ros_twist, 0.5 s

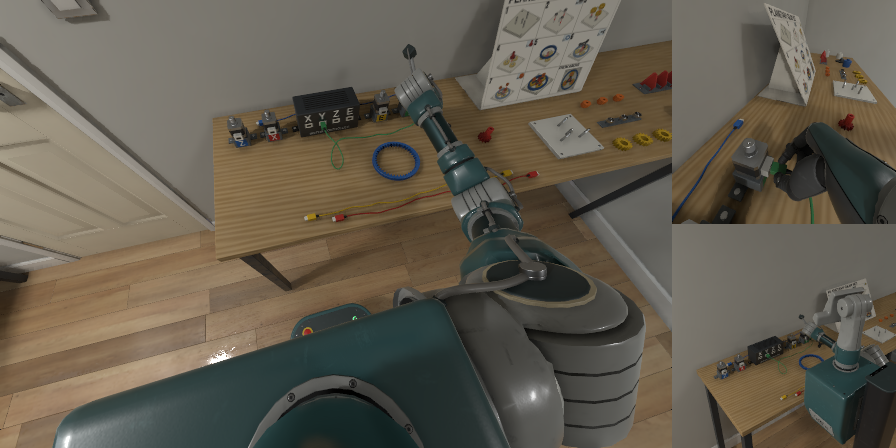R 671 -454 53, 53 -4 -84, -3 -100 3, 3, tips 13 34 124, 16 58 125, 7 45 63, -10 42 56, -22 42 51. Base. Camera 108 -20 563, 41 -11 -91, -27 -96 0

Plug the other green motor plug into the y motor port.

twist: {linear: {x: -0.006, y: -0.001, z: -0.001}, angular: {x: 0.00, y: 0.00, z: 0.00}}
gripper: {position: 0.000}
thumb: {thumb_x: -0.005, thumb_y: 0.000, thumb_z: -0.003}
index: {index_x: 0.000, index_y: 0.000, index_z: 0.000}
middle: {middle_x: 0.000, middle_y: 0.000, middle_z: 0.000}
ring: {ring_x: 0.000, ring_y: 0.000, ring_z: 0.000}
little: {little_x: 0.000, little_y: 0.000, little_z: 0.000}
cmd_vel: {linear: {x: 0.000, y: 0.000}, angular: {z: 0.002}}
